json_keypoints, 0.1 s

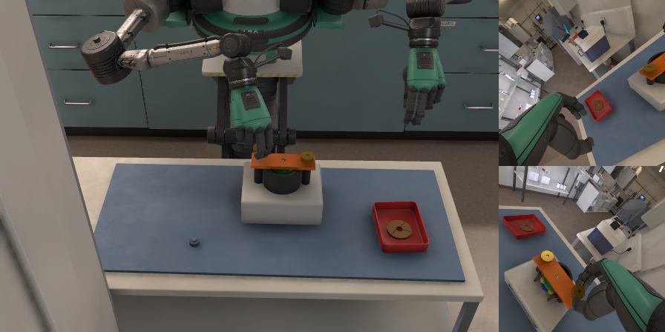R 507 29 998, -1 -1 -100, 94 34 -1, 20, tips 15 28 124, 24 64 125, 6 62 125, -10 44 56, -22 42 51. L 439 354 1051, 0 -1 -100, -100 1 0, 43, tips 15 -18 124, 24 -75 125, 7 -76 125, -10 -40 66, -22 -39 59. Base. Camera 1473 50 1808, -75 -3 -67, -4 100 -1
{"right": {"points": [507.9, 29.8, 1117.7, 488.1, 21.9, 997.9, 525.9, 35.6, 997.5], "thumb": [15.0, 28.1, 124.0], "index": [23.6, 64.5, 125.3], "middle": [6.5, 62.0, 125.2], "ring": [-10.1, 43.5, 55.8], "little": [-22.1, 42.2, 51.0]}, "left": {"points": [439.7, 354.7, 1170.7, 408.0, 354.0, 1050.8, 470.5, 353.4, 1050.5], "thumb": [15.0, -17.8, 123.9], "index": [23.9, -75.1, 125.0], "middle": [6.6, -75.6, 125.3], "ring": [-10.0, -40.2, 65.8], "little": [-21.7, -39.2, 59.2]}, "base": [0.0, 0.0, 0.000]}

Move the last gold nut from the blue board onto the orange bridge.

{"right": {"points": [508.8, 28.6, 1113.7, 496.3, 23.2, 993.9, 519.4, 31.6, 993.6], "thumb": [16.1, 36.8, 122.0], "index": [22.6, 58.7, 123.7], "middle": [6.4, 58.9, 124.1], "ring": [-10.3, 43.7, 55.6], "little": [-21.7, 42.3, 51.1]}, "left": {"points": [439.8, 354.8, 1170.6, 408.1, 354.0, 1050.7, 470.5, 353.5, 1050.5], "thumb": [15.1, -17.8, 123.9], "middle": [6.6, -75.7, 125.3], "ring": [-10.0, -40.3, 65.4], "little": [-21.5, -39.3, 59.2]}, "base": [0.1, -0.2, 0.000]}
